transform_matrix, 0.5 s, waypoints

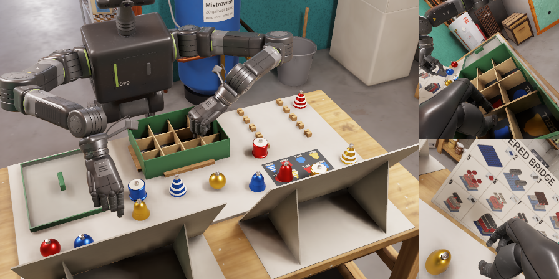R 720 -209 971, 4 0 -100, 100 4 4, 17, tips 15 25 124, 15 69 126, 7 43 74, -10 41 66, -21 39 60. L 467 98 923, -5 -17 -98, -12 98 -16, 0, tips 16 -36 124, 17 -51 126, 6 -45 63, -10 -43 56, -22 -42 51. Base. Camera 1575 -297 1852, -72 28 -63, 37 93 -1
right matrix: -0.038 0.998 0.044 0.720 0.999 0.038 -0.002 -0.209 -0.004 0.044 -0.999 0.971; gripper: 0.017; thumb: 0.015 0.025 0.124; index: 0.015 0.069 0.126; middle: 0.007 0.043 0.074; ring: -0.010 0.041 0.066; little: -0.021 0.039 0.060
left matrix: -0.991 -0.124 -0.052 0.467 -0.113 0.979 -0.171 0.098 0.072 -0.164 -0.984 0.923; gripper: 0.000; thumb: 0.016 -0.036 0.124; index: 0.017 -0.051 0.126; middle: 0.006 -0.045 0.063; ring: -0.010 -0.043 0.056; little: -0.022 -0.042 0.051
base: 0.000 0.000 0.000

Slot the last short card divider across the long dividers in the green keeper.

right matrix: -0.172 0.984 0.045 0.687 0.985 0.172 0.008 -0.147 0.001 0.045 -0.999 0.964; gripper: 0.016; ring: -0.010 0.040 0.066; little: -0.021 0.039 0.059
left matrix: -0.991 -0.124 -0.051 0.469 -0.114 0.979 -0.172 0.098 0.071 -0.164 -0.984 0.940; gripper: 0.020; thumb: 0.016 -0.021 0.124; index: 0.015 -0.078 0.123; middle: 0.006 -0.043 0.070; ring: -0.010 -0.042 0.059; little: -0.022 -0.041 0.054
